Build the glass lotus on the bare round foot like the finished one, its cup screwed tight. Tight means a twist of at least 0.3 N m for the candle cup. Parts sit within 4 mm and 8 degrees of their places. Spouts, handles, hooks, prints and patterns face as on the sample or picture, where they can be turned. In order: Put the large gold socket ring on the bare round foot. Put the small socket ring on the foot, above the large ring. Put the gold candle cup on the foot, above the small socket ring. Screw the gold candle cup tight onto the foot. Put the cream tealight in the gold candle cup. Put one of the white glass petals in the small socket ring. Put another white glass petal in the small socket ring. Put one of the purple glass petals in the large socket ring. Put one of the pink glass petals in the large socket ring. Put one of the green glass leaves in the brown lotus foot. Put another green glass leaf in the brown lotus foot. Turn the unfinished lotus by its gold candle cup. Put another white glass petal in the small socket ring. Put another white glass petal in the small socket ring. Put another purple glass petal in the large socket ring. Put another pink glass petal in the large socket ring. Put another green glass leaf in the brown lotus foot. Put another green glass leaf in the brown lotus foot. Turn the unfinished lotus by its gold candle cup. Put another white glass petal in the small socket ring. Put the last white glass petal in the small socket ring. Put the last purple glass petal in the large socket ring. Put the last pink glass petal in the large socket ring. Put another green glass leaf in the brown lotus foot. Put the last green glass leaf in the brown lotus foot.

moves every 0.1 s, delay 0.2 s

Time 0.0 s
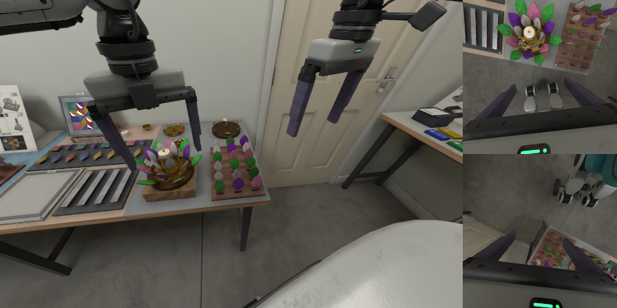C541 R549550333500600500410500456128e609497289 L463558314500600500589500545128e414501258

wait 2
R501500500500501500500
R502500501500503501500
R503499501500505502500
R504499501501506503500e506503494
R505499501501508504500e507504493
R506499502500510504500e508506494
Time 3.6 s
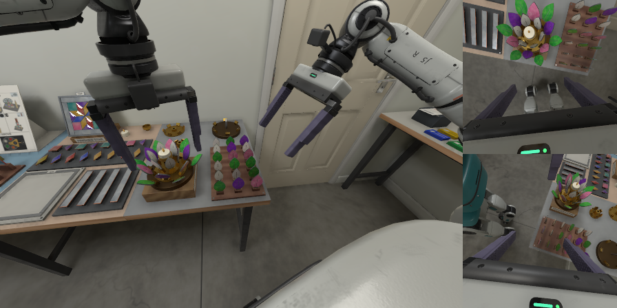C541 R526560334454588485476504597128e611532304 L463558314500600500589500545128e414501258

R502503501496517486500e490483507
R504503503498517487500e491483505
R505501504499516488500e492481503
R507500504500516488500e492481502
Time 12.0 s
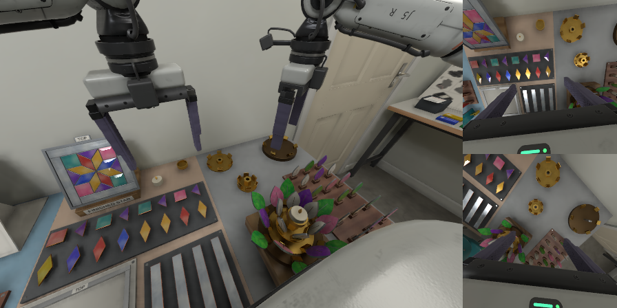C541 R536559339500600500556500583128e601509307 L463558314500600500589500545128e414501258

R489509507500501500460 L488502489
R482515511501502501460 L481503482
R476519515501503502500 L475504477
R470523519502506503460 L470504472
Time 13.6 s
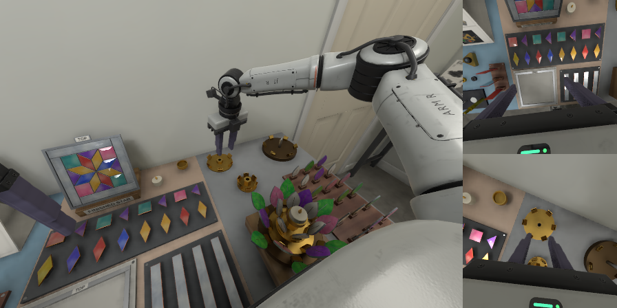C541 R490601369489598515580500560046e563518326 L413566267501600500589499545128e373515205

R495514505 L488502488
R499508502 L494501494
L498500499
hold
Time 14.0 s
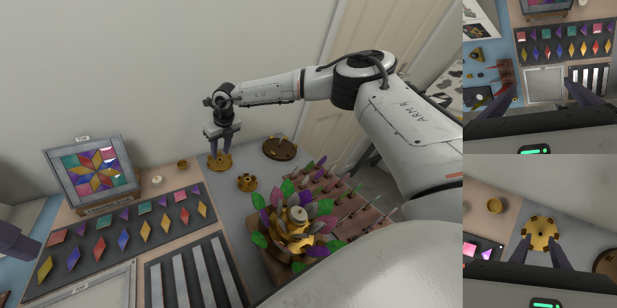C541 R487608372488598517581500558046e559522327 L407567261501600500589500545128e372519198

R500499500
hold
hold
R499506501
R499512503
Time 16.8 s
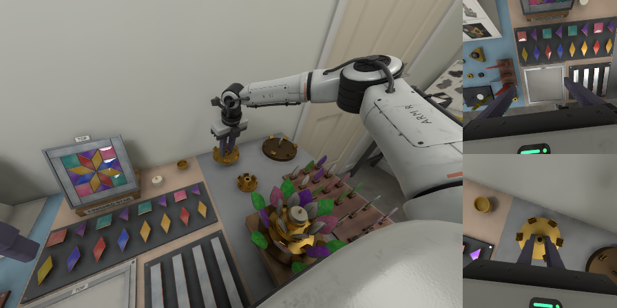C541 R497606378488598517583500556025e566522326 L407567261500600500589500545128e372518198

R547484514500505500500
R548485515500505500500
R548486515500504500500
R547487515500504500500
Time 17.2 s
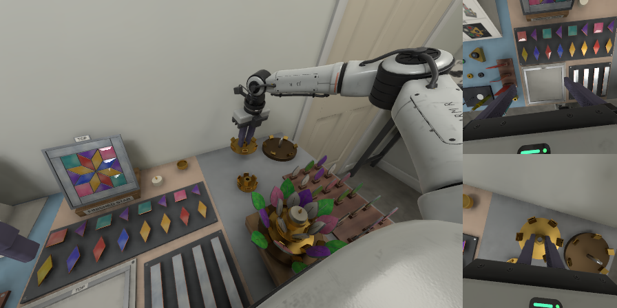C541 R517599384489598518587501550025e580520322 L407567261500600500589500545128e372518198

R547488515500504499500
R547489515500505499500
R547491515500505500500
R545494514500504500500e513500493
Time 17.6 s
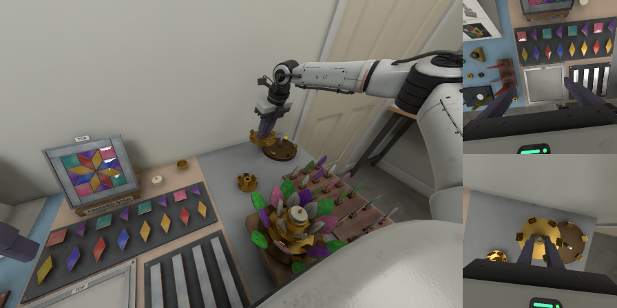C541 R538594390490598518589500545025e590521318 L407567261500600500589500545128e372518198

R537500512
R528504509501501499500
R517509505
R508510502
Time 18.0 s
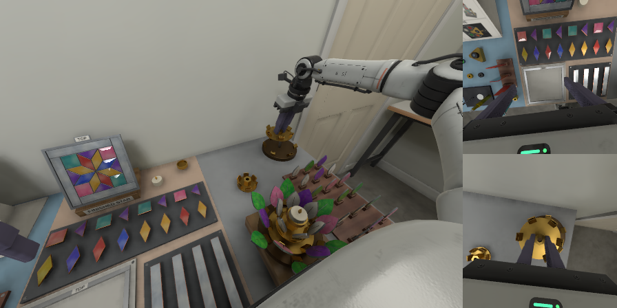C541 R555594395491598519591500541025e595522316 L407567261500600500589500545128e372518198

R502506500
R500501500
hold
hold
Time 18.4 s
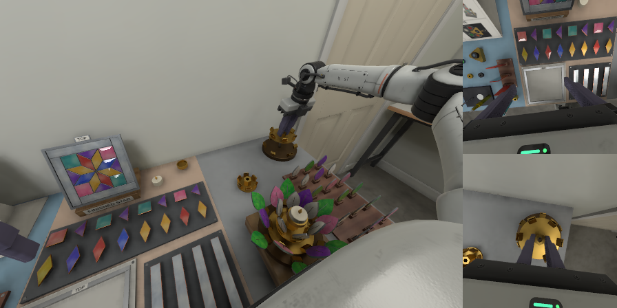C541 R557597396492598519591500541025e595524316 L407567261500600500589500545128e372518198

hold
R500500499500501500500
R500501499
R501502499
R501504500500500501500
R500505500
R500504500
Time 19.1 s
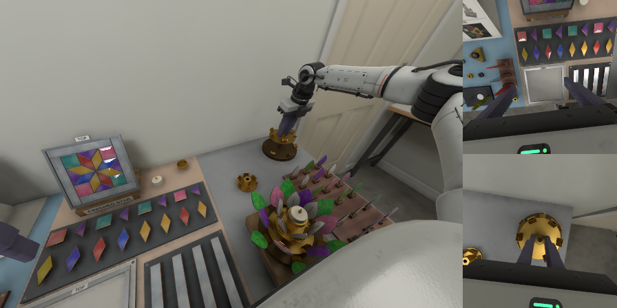C541 R557598396492598519592500540025e595524316 L407567261500600500589500545128e372518198

R500503500
R500504500
R500504500
R500504500
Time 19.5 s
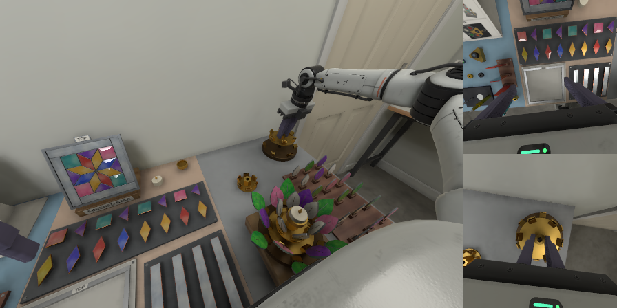C541 R557601396491598519592501540025e595525316 L407567261500600500589500545128e372518198

R500504499
R500505499
R500505500
R500504500
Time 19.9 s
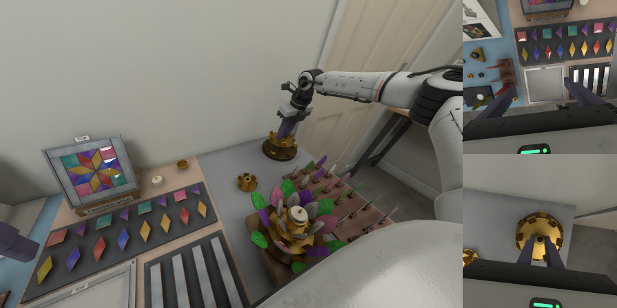C541 R557603396491598519592501540025e595526316 L407567261500600500589500545128e372518198

R499503500
R499504500
R500505500
R500505500
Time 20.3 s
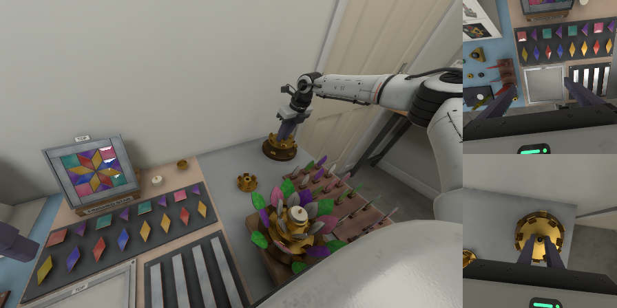C541 R557605396491598519592501540025e595527316 L407567261500600500589500545128e372518198

R500504500
R500503499
R500504499
R500505500
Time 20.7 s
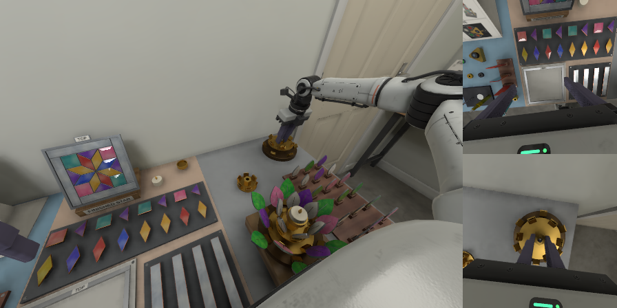C541 R557608396491598519592501540025e595527317 L407567261500600500589500545128e372518198

R500505500
R500504500
R500503500
R500504500
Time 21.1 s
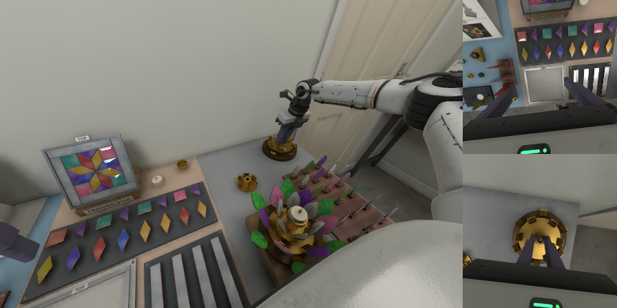C541 R557610396491598519592501540025e595528317 L407567261500600500589500545128e372518198

R500504499
R500504499
R500504500
R500504500
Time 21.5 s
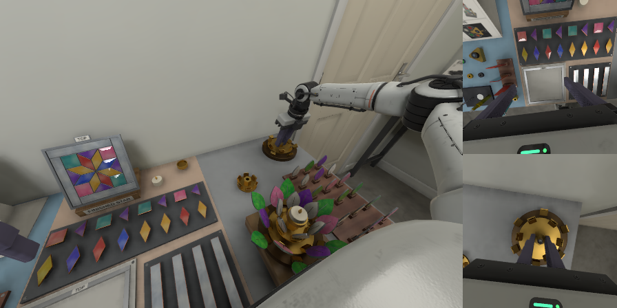C541 R557612396491598519592501540025e595529317 L407567261500600500589500545128e372518198

R499502500
hold
hold
R500499500500500500500
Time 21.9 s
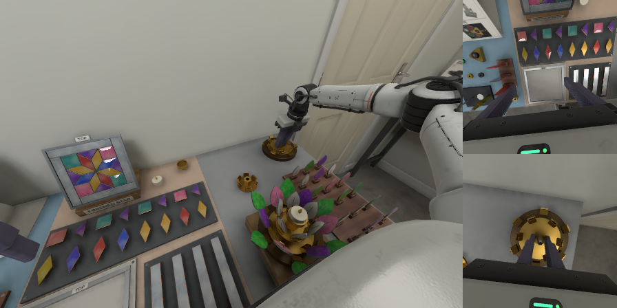C541 R557613396491598519592500540025e594530317 L407567261500600500589500545128e372518198

hold
hold
hold
R500500500500500500516
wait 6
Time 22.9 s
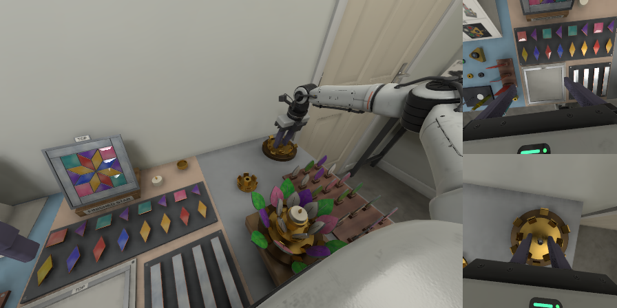C541 R557613396491598519592500540041e594530317 L407567261500600500589500545128e372518198

R500494500
R500486500
R499477500
R500470499
R500467499
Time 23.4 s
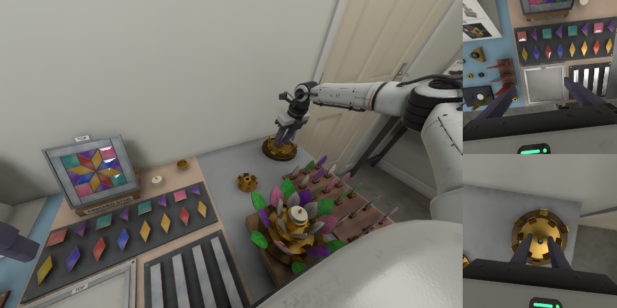C541 R557609396491598519592500540041e595528317 L407567261500600500589500545128e372518198

R500468499500500500540
R495475495499500500540
R490482488499500500540
R481489478498498499540
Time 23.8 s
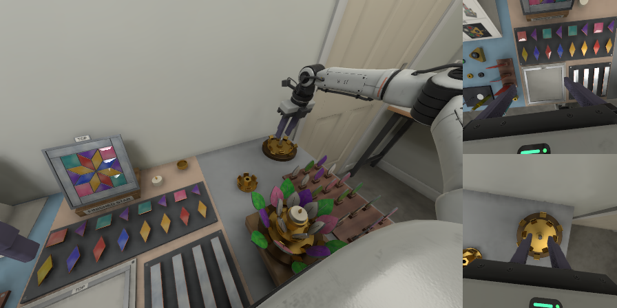C541 R557596396491598519592500540041e596524315 L407567261500600500589500545128e372518198

R475494470497497498540
R470499463496496498500e500491498
R467502460495496498500
R466505458495496498500
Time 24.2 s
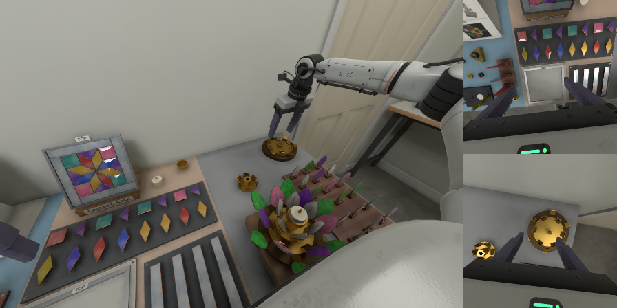C541 R546592383493599515590500544094e597521314 L407567261500600500589500545128e372518198

R465507458495496498500
R466508458495496498500
R467509459494496497500
R467511460494495497500
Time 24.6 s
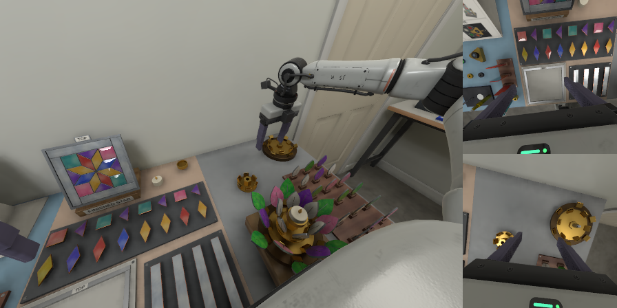C541 R533594367495599509588500548094e594519315 L407567261500600500589500545128e372518198

R468513461495495498500e479494509
R472516466496497498500
R478518473497498499500
R487518483
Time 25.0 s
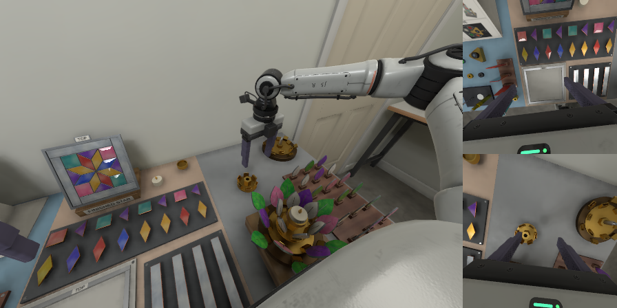C541 R517600348500600501584499554094e585517319 L407567261500600500589500545128e372518198

R494516493
R499510498
R500504500
hold
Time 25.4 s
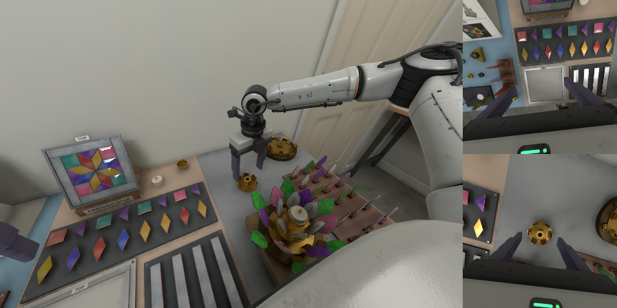C541 R514606343500600500583500555094e582519321 L407566261500600500589500545128e372518198

hold
R501506501
R501513501
R501519501
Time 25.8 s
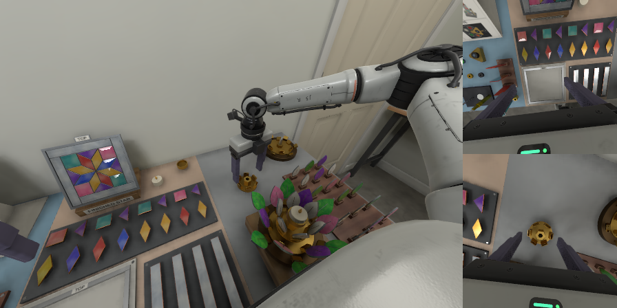C541 R514607344500600500583500555094e583519321 L407566261500600500589500545128e372518198

R500522500
R500518500
R500513500
hold
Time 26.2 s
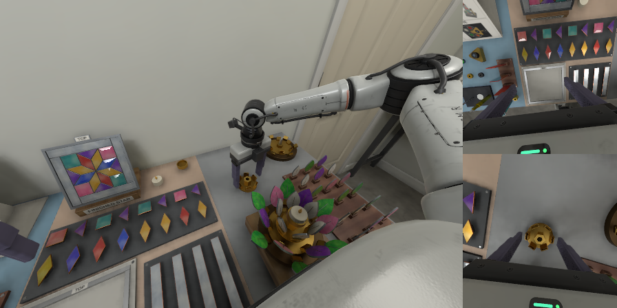C541 R514616344500600500583500555094e581523322 L407567261500600500589500545128e372518198

R500502500
hold
R500500500500500500472
hold
R500501500
hold
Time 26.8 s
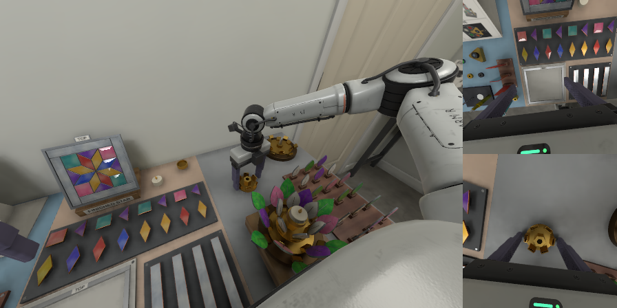C541 R514617344500600500583500555094e581523323 L407567261500600500589500545128e372518198

hold
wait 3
R500493500
R501484502
R506477508501499500500
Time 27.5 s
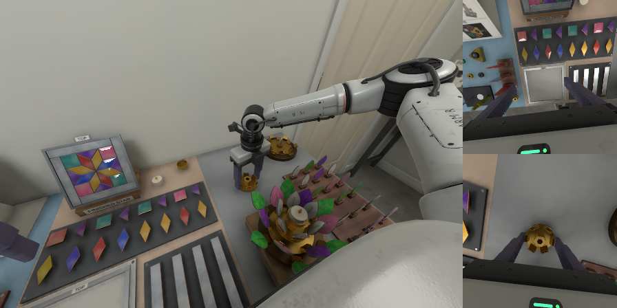C541 R514617344500600500583500555079e581523323 L407567261500600500589500545128e372518198

R513475516500498500500
R520475525500495500500e513493493
R526477533500493500500e513494493
R530479537500492500500e511497494
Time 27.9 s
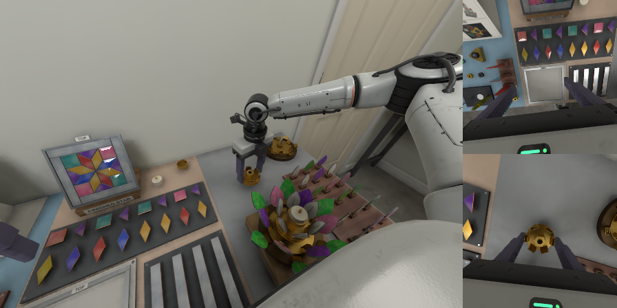C541 R518608349500600500582500557079e586520320 L407566261500600500589500545128e372518198

R532481539500492500500e508500496
R533483539501491499500e505502498
R533484539501491499500
R533486540500492500500
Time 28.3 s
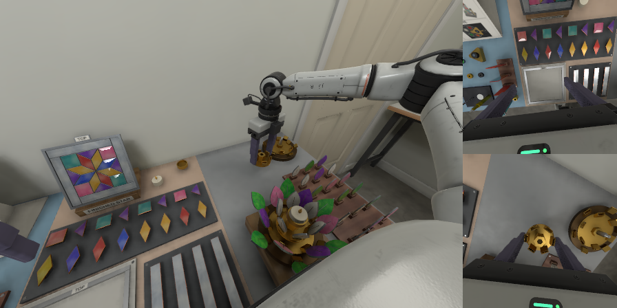C541 R531599365500600499575501567079e589520318 L407567261500600500589500545128e372518198

R532487540500492500500
R532489540501491499500
R531492538501492499500
R526498532501494500500
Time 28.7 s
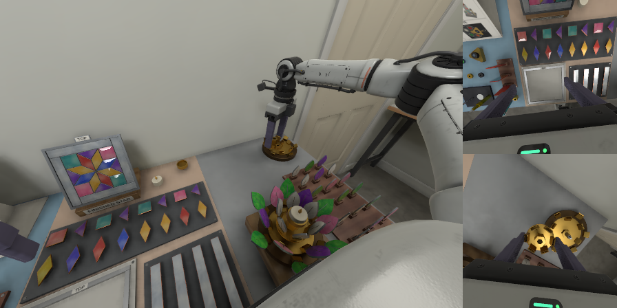C541 R546594382500600499565501576079e586522320 L407567261500600500589500545128e372518198

R520504526501496500500
R512509516501498499500
R505510507
R501506502
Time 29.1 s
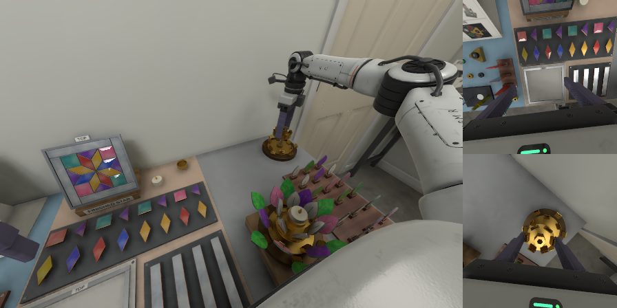C541 R556594395499600499559501581079e579525324 L407567261500600500589500545128e372518198

R500502501
hold
hold
hold
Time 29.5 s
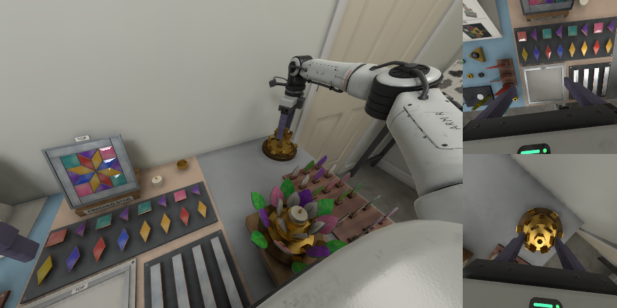C541 R557597396500600500559500581079e578526324 L407567261500600500589500545128e372518198

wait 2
R499500499
R499501499
R500503499
R501504500
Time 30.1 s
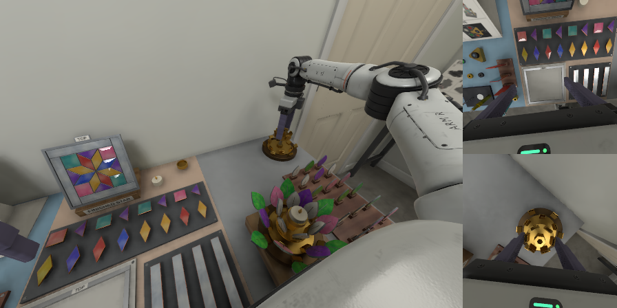C541 R557597396500600500559500581079e579526324 L407567261500600500589500545128e372518198

R501505500
R500505500
R500505499
R500504500
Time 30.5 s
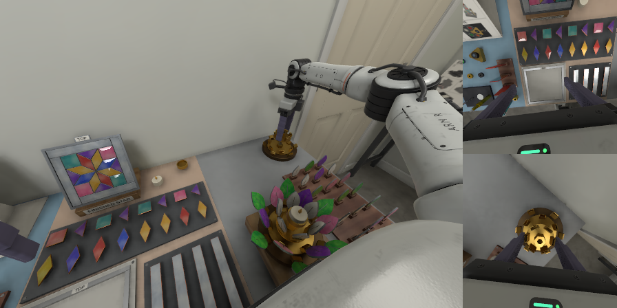C541 R557600396500600500559500581079e579527324 L407567261500600500589500545128e372518198

R500504500e499498500
R500504500
R499503500
R500504500
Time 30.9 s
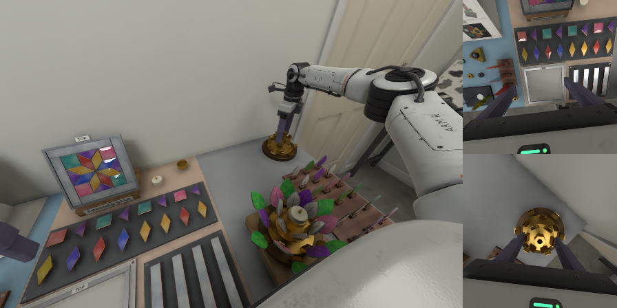C541 R557602396500600500559500581079e579527324 L407567261500600500589500545128e372518198

R500505500
R500504500
R499504500
R500504500
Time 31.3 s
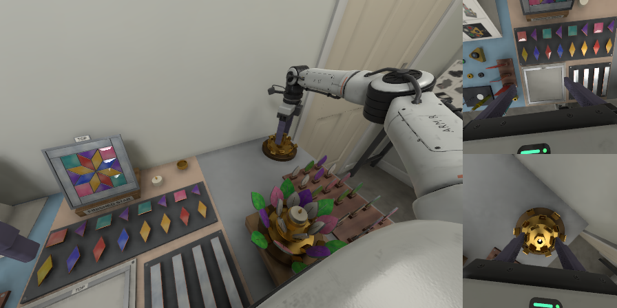C541 R557604396500600500559500581079e578528324 L407567261500600500589500545128e372518198

R500505499
R500505499
R500504500
R500504500
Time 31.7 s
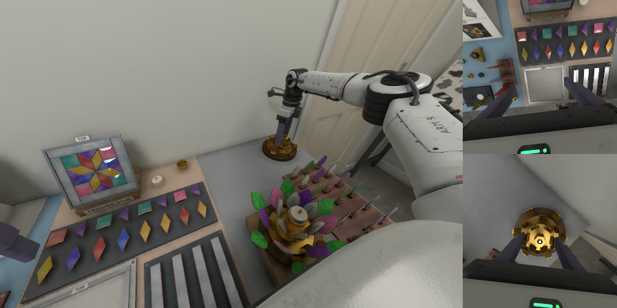C541 R557607396500600500559500581079e579529324 L407567261500600500589500545128e372518198

R499504500
R500503500
hold
hold
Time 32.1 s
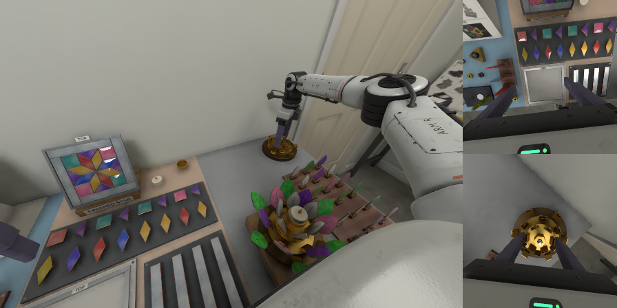C541 R557609396500600500559500581079e578530325 L407567261500600500589500545128e372518198

R495500494
R490500488
R481500479
R475500473
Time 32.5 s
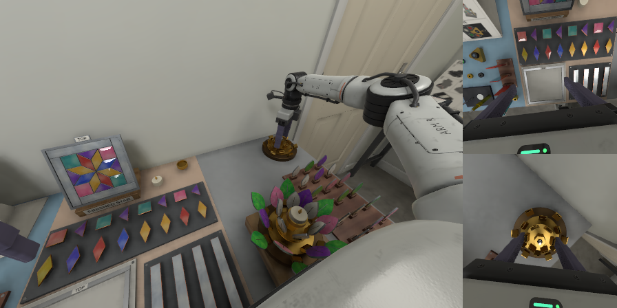C541 R556609394501600501559499580079e580529323 L407567261500600500589500545128e371518198

R473500471
R473500471
R473500470
R473500469
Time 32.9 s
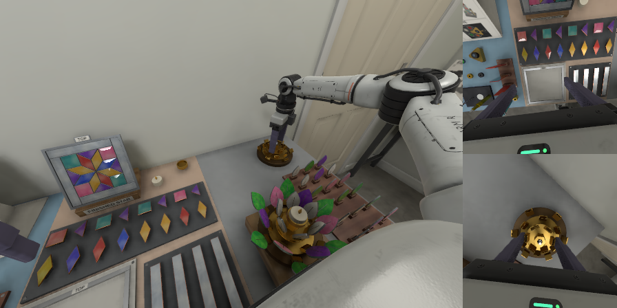C541 R547609384501600501559499580079e586527321 L407567261500600500589500545128e371518198

R473500470e504495497
R473500470e501493498
R473500470
R473500469
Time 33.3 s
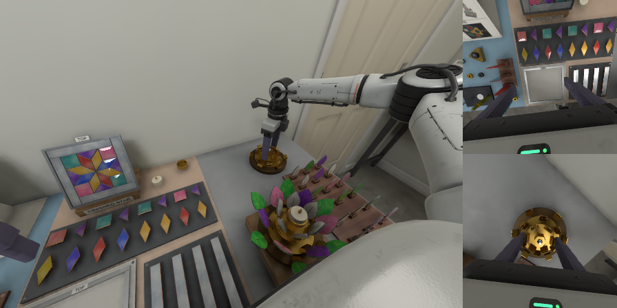C541 R537608373501600501560499580079e588524320 L407567261500600500589500545128e371518198

R473500470
R473500470
R475500472
R477500474
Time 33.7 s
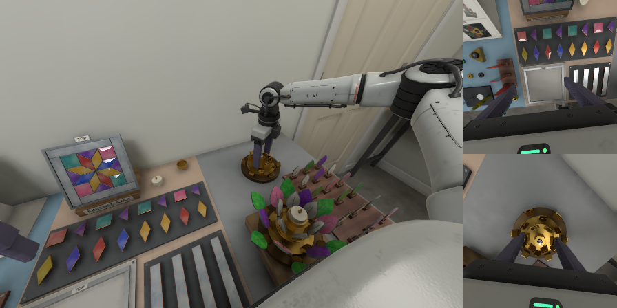C541 R527608362501600501560499580079e587523320 L407567261500600500589500545128e371518198

R481500478
R485500483
R491500490
R495500494
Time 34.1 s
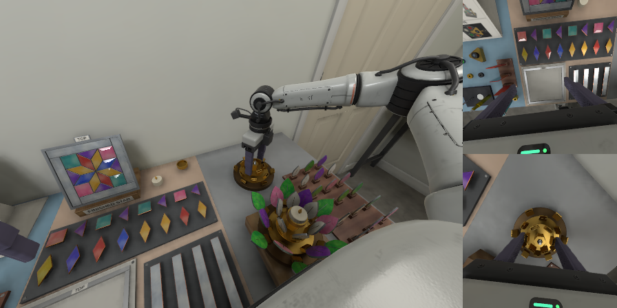C541 R520608354501600501559499580079e585522321 L407567261500600500589500545128e372518198

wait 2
R498500498
R499501499499499501512
R500501500
hold
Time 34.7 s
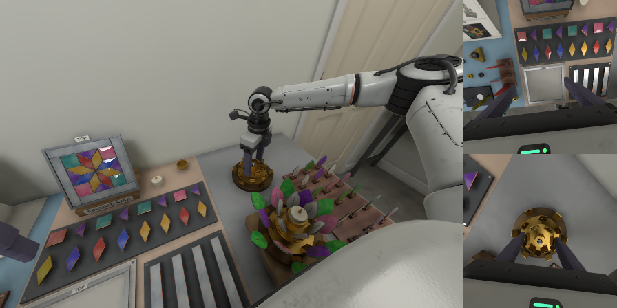C541 R520608354501600500559500581079e585522321 L407567261500600500589500545128e372518198

hold
R500499500
R500491500
R499483500e500490498
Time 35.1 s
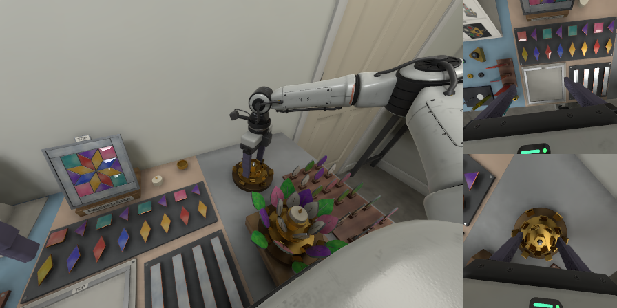C541 R520609354500600500559500581091e585523321 L407567261500600500589500545128e372518198

R495480500
R489480501501500500470
R476484504502498502500
R463488506503496504500
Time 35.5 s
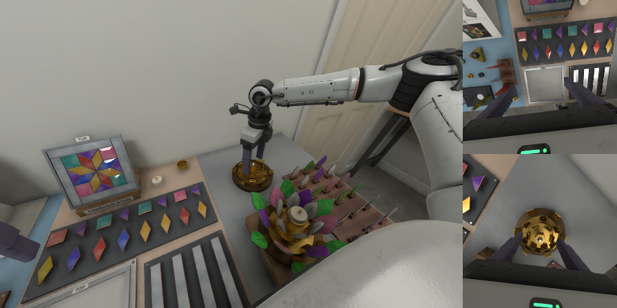C541 R518602354500600500559500581091e584519321 L407567261500600500589500545128e372519198

R452493507503495506500
R445496507504494507500
R443499507505493508500
R443501508505493508500e466503506
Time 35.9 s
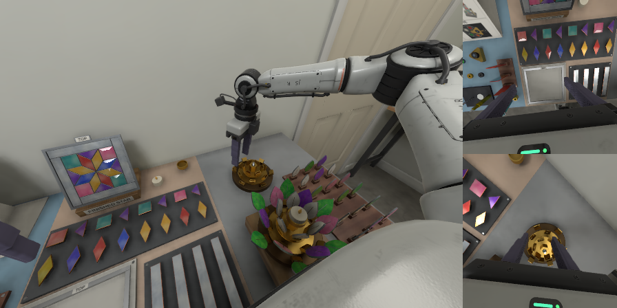C541 R498597357492600505553500585061e571518324 L407567261500600500589500545128e372518198

R443503508505493509500e466504505
R443504508505493509500
R443505508504494509500
R445508508504494509500
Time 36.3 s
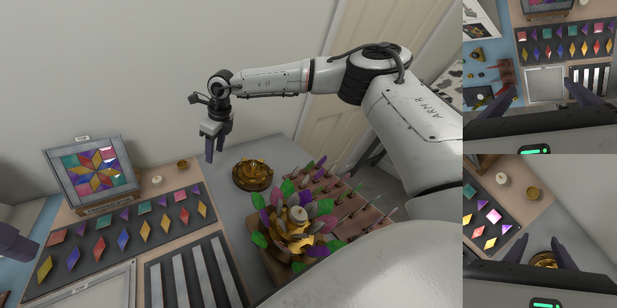C541 R476598360481598509544500590061e556520327 L407567261500600500589500545128e372518198

R453512507503495507500
R463515506503497505500
R476515505502498503500
R489514504
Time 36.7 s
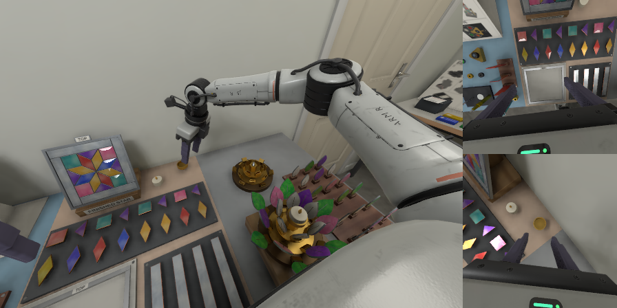C541 R454602363470595511537501593061e542527327 L407567261500600500589500545128e372518198

R496508503
R499503501
hold
hold
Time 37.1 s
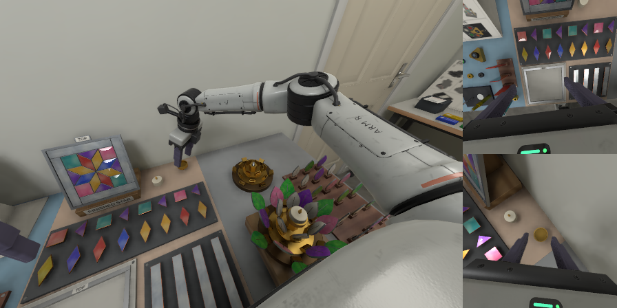C541 R449607364468594512536500593061e538530326 L407567261500600500589500545128e372518198

hold
hold
R499506501
R498513503
R496519503 L500500500
